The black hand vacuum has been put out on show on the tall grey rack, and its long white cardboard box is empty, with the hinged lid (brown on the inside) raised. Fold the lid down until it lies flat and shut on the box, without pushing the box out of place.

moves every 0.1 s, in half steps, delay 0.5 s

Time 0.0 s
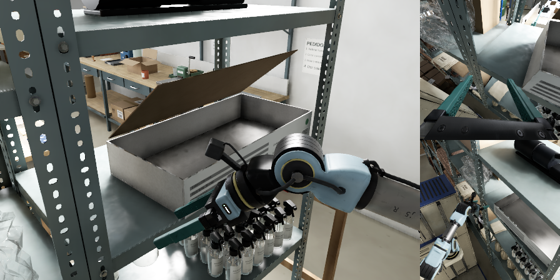C524 R482596362422560516526508596080e611592325

hold
R507496505498502500500e498488469
R521488513496506502500e498484451
R536480520492512503500e510500471
R547474528487518505500e520522504
R562466538485522506500e527536523
R573460547483526508500e529540530
R578456552480528512500e527538527
R578456552482528512500e522536521
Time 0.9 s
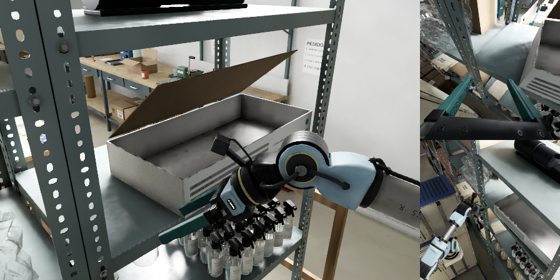C524 R485595364422560517529510595080e611590320

R576456554484528514500e518532516
R574454555484526516500e516528516
R574454555484526518500e514526518
R572456557484526518500e512524518
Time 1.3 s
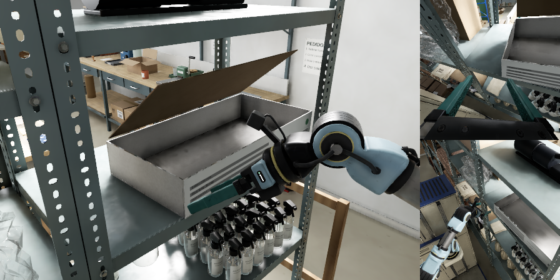C524 R499587373422558524544524587080e617597323

R569454559485526520500e508520517
R565454560487524523500e506520519
R561454562489524525500e503520523
R557454565489524525500e500512518
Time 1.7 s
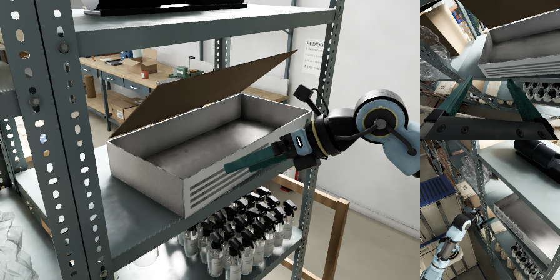C524 R516577385421553532556540572080e621604328

R552454571491522527500e497500512
R545456574493520527500
R535456579492520529500
R522458583494520530500
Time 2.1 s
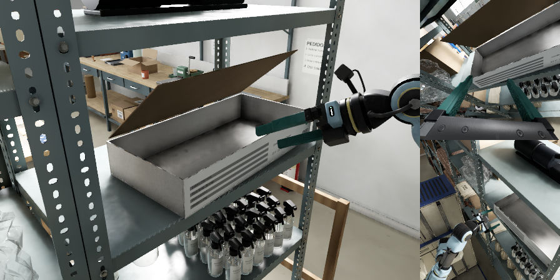C524 R531568398420544541560557556080e623609332

R504462583496518532500
R488466583496516532500
R475474578496514530500
R466482564499512528500
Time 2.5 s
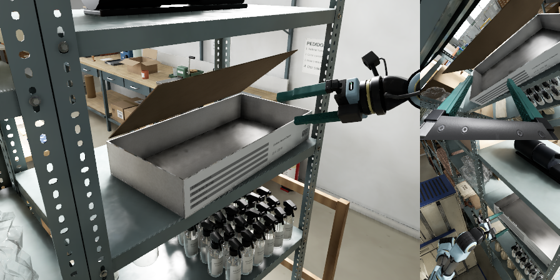C524 R542558414420531551555573541080e622610336

R466488548501510524500
R467490536502508520500
R475492527500506514500
R480496518501504510500
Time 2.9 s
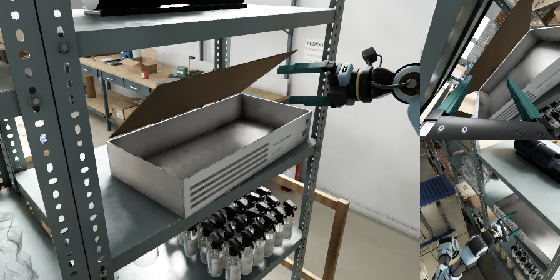C524 R541550433421515560540586532080e619610342

R489498511501504508500
R496498503
R498498498500500500500
hold
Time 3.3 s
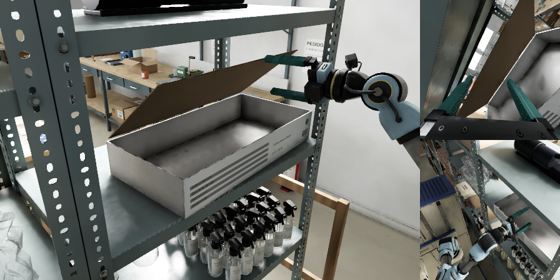C524 R534548443424502565527592529080e616610347

hold
R491498505
R480496516
R464494528500502500500
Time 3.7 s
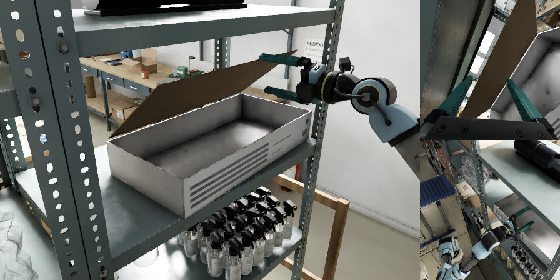C524 R532547445425499566524593529080e616610347

R453490539500504500500
R449492542
R455498537
R471504525
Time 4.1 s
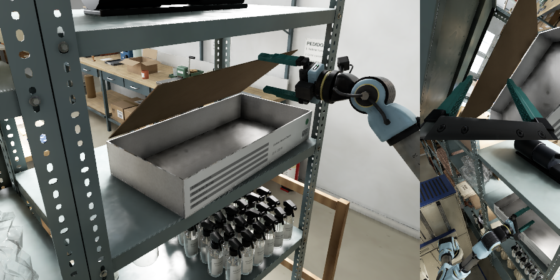C524 R531547446425499566524593529080e615610348

R487506510
R502514496497500496500
R514524486491500491500
R521528478486500484500e505480472
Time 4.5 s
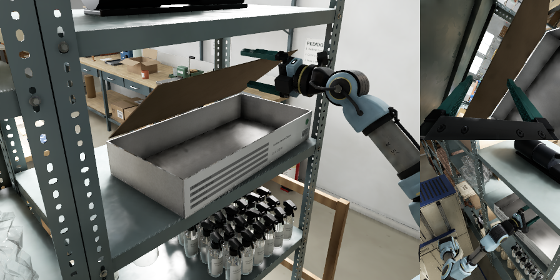C524 R521546454426499567524593528080e608606354

R523528479481500478500e493470475
R521528476477500475500
R523532477475500475500
R525534475475500473500
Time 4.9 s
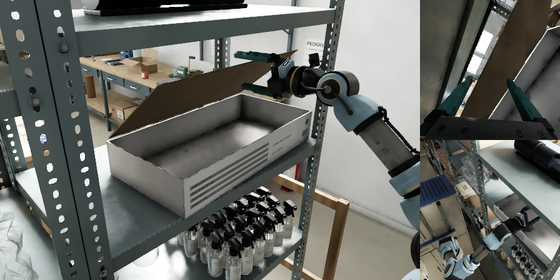C524 R519549456426502567526593526080e605605357

R527534475477500473500
R525532473477500475500
R525534475477500475500
R523536475477500475500
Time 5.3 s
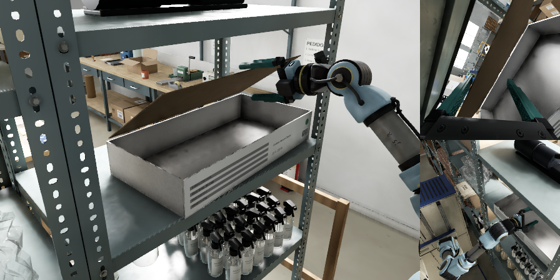C524 R524556452428524565541590513080e605600352

R523536477477500475500
R523546479479500477500
R519558480480500479500
R516562484488500486500
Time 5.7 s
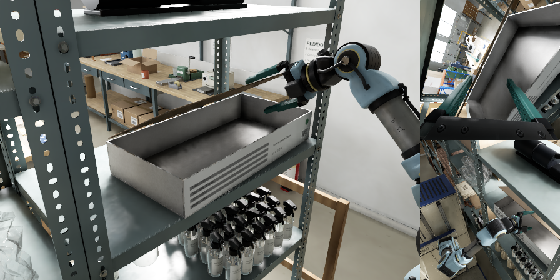C524 R530563446435548559558581498080e600594349

R509554489495500493500
R507544493
R501534494
R500526496
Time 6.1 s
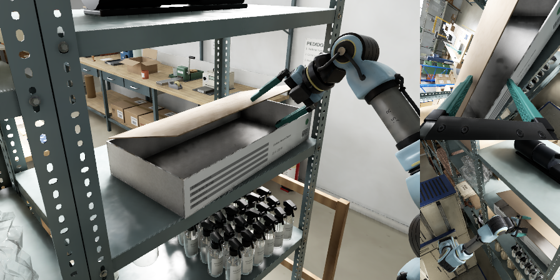C524 R535573442445567549571569485080e596590349

R500518498
R500508498
hold
hold
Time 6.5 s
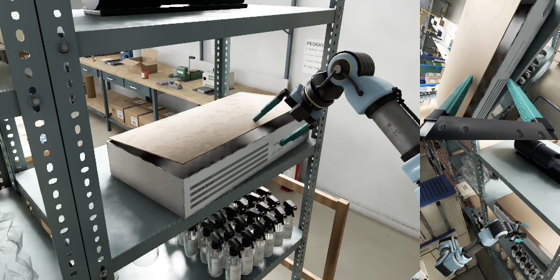C524 R537584440449572547575564483080e601593346

hold
hold
hold
hold
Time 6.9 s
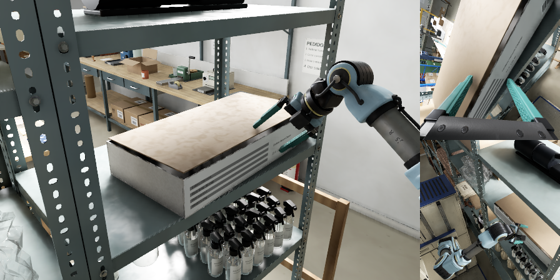C524 R537588440449572547574565483080e604595345

R498496498
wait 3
R500500498
R500502498
R500504500
R500506500
R500506498
R500504498
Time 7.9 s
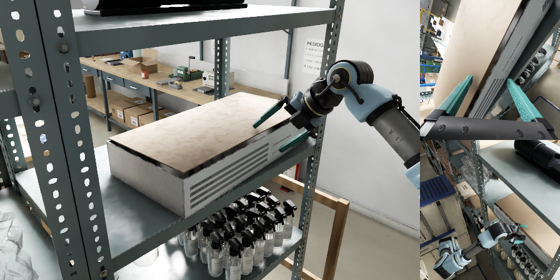C524 R537588440449572547574564483080e604594345

R500504498
R500504498
R500498498
hold
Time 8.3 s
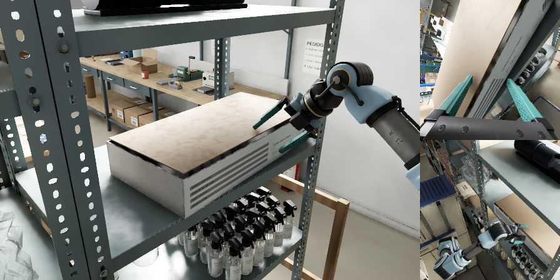C524 R537589440449572547574565483080e604595345

hold
hold
hold
hold
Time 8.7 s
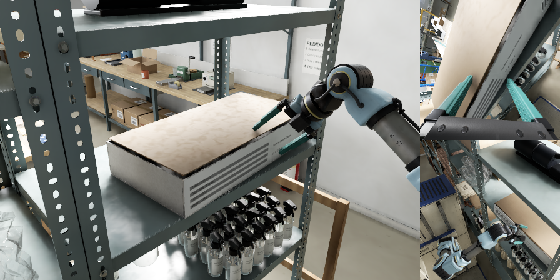C524 R537589440448571547574565483080e605595345

R505486495
R511470489
R523458475
R539452462
R555452448
R562460441
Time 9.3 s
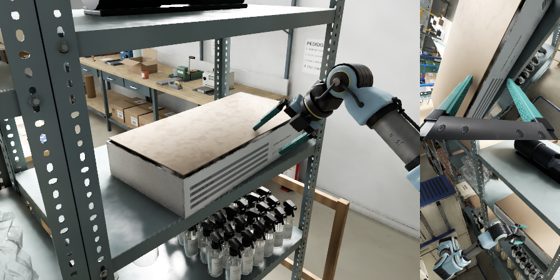C524 R537589440449572547574564483080e605595345

R562470441
R555478448
R541486459e521510480
R528490469e518516498
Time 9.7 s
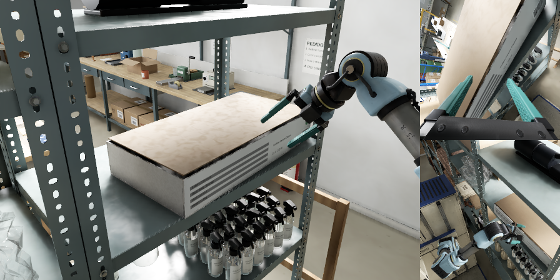C524 R542581435449572547574564483080e604593342

R516496486e509512505
hold
hold
hold
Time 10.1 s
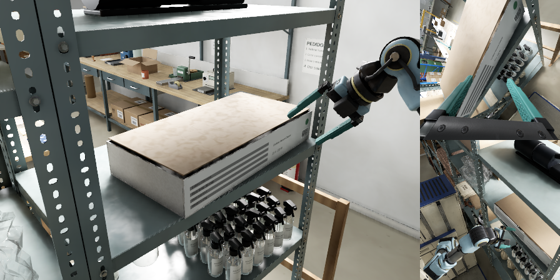C524 R555575423449572547574565483080e609592333

hold
hold
hold
hold
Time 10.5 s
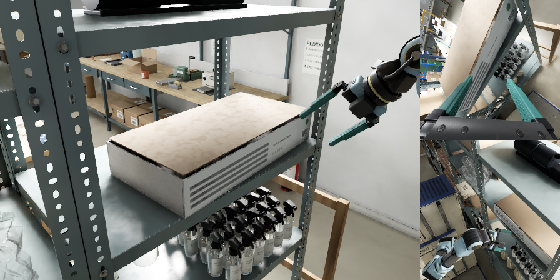C524 R560573419449572547574565483080e611595333

hold
hold
hold
hold
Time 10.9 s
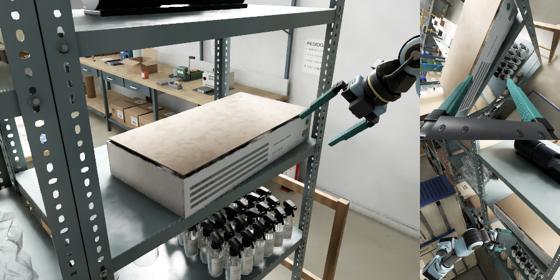C524 R560573419449572547575564483080e611595333

hold
hold
hold
hold
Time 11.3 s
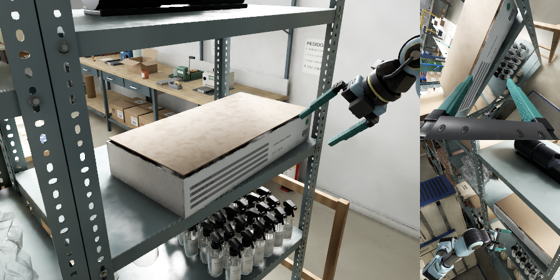C524 R560573419449572547575564483080e611595333

done
